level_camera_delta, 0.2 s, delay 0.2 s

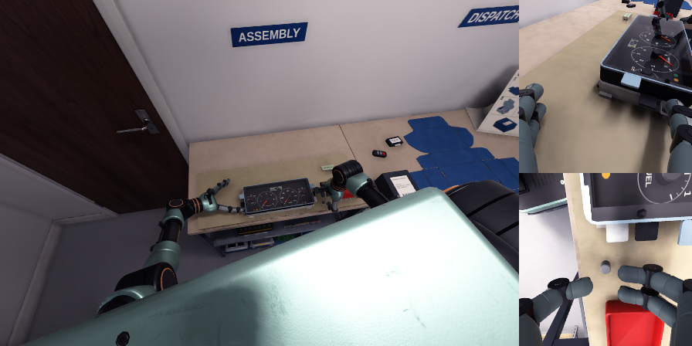R 286 789 322, 1 100 0, -16 0 99, 23, tips 0 -21 130, 12 20 130, -12 19 131. L -113 783 340, 79 42 44, 49 -2 -87, 126, tips 0 75 146, 12 -74 147, -12 -74 147. Base. Head -20 60. Camera 828, 0 87 50, 100 0 0

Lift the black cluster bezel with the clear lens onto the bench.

R494455500500500501562t500467515i500536516m500536516 L500503500501500501500t500498501 B500500500 E500500
